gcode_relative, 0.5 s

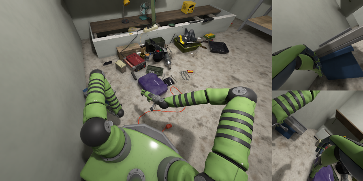R 509 151 320, 31 23 -92, 32 89 33, 70, tips 15 -2 145, 23 83 144, 6 83 144. L 313 524 141, 1 55 -83, -1 -83 -55, 14, tips 15 -27 147, 23 -56 144, 6 -56 143. Camera 38 32 1129, 52 24 -82, 42 -91 0

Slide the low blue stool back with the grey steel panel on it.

T1 G91 G1 X4.8 Y-22.7 Z1.5 A0.0 B0.0 C0.0 S70.5
T2 G91 G1 X0.0 Y37.1 Z-62.7 A11.7 B-0.3 C-0.1 S13.6
